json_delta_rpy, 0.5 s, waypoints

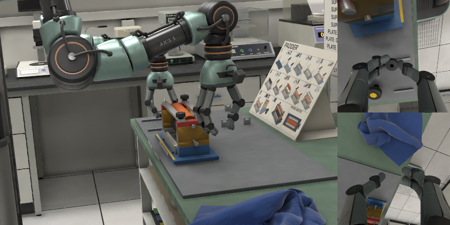R 421 -339 1016, 0 0 -100, -93 -36 0, 36, tips 0 -27 145, 12 26 147, -12 26 147. L 414 333 893, 0 0 -100, -97 25 0, 16, tips 0 15 145, 12 -16 146, -12 -20 146. Base. Camera 84 -1488 1332, 19 96 -23, 98 -20 -5

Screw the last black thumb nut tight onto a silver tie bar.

{"right": {"position": {"x": -0.3, "y": 0.0, "z": 0.1}, "thumb": {"thumb_x": 0.0, "thumb_y": 0.6, "thumb_z": -0.1}, "index": {"index_x": 0.0, "index_y": -0.1, "index_z": 0.1}, "middle": {"middle_x": 0.0, "middle_y": -0.1, "middle_z": 0.1}}, "left": {"position": {"x": -0.7, "y": -2.6, "z": 114.4}, "rotation": {"roll": -0.1, "pitch": 0.4, "yaw": 2.5}, "grip": 0.01, "thumb": {"thumb_x": 0.0, "thumb_y": -23.0, "thumb_z": -11.0}, "index": {"index_x": 0.0, "index_y": 18.1, "index_z": -8.0}, "middle": {"middle_x": 0.0, "middle_y": 20.1, "middle_z": -8.0}}, "base": {"forward": 0.0, "left": 0.1, "turn_left": 0.0}}
